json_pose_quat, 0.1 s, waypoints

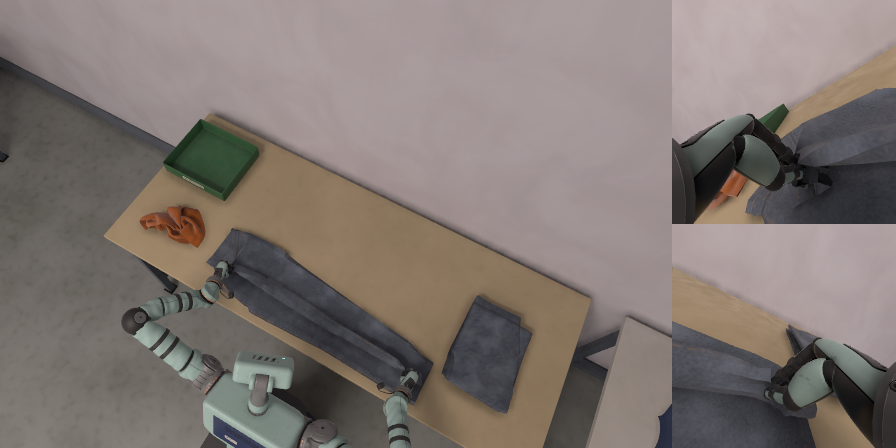R 506 -404 863, 41 20 -89, 86 -41 30, 0, tips 16 24 104, 17 37 104, 4 35 104. L 534 428 864, 50 -1 -86, -79 -42 -45, 0, tips 14 -20 104, 17 -31 101, 4 -32 102. Base. Camera 102 -274 2741, 39 20 -90, 48 -88 2
{"right": {"position": [0.506, -0.404, 0.863], "rotation": [0.033, 0.807, 0.544, 0.229], "gripper": 0.000, "thumb": [0.016, 0.024, 0.104], "index": [0.017, 0.037, 0.104], "middle": [0.004, 0.035, 0.104]}, "left": {"position": [0.534, 0.428, 0.864], "rotation": [0.137, -0.813, 0.521, -0.223], "gripper": 0.000, "thumb": [0.014, -0.020, 0.104], "index": [0.017, -0.031, 0.101], "middle": [0.004, -0.032, 0.102]}, "base": [0.000, 0.000, 0.000]}

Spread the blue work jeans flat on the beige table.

{"right": {"position": [0.493, -0.404, 0.851], "rotation": [0.033, 0.806, 0.546, 0.227], "thumb": [0.017, 0.054, 0.091], "index": [0.014, 0.019, 0.093], "middle": [0.005, 0.028, 0.099]}, "left": {"position": [0.529, 0.429, 0.852], "rotation": [0.134, -0.814, 0.521, -0.220], "thumb": [0.016, -0.048, 0.093], "index": [0.015, -0.021, 0.094], "middle": [0.005, -0.028, 0.100]}, "base": [-0.001, 0.000, 0.000]}
